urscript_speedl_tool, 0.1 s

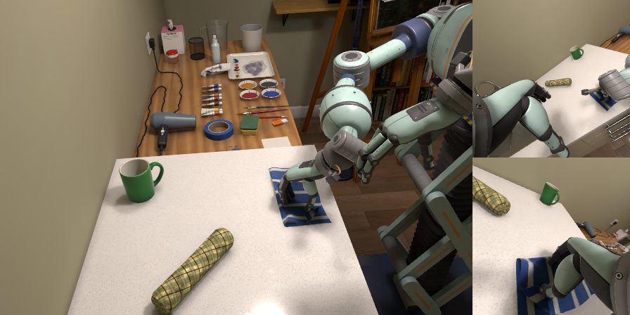R 121 701 737, -3 100 -6, -84 1 54, 42, tips 16 19 125, 20 77 126, 4 74 124, -12 73 122. L 254 434 538, 0 100 0, 100 0 5, 96, tips 15 12 123, 21 -106 124, 4 -106 125, -13 -107 122. Camera 717, -3 60 80, 100 5 0

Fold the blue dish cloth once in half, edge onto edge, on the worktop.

speedl(in_tool([0.000, -0.012, 0.008, 0.00, 0.00, 0.00]), a=5) # right
rq_move(105) # right
set_thumb([-0.003, -0.034, 0.004]) # right
set_index([0.010, 0.033, 0.005]) # right
set_middle([0.000, 0.049, 0.001]) # right
set_ring([0.000, 0.035, 0.000]) # right
speedl(in_tool([0.000, 0.000, 0.000, 0.00, 0.00, 0.00]), a=5) # left
rq_move(0) # left
set_thumb([0.000, 0.000, 0.000]) # left
set_index([0.000, 0.000, 0.000]) # left
set_middle([0.000, 0.000, 0.000]) # left
set_ring([0.000, 0.000, 0.000]) # left
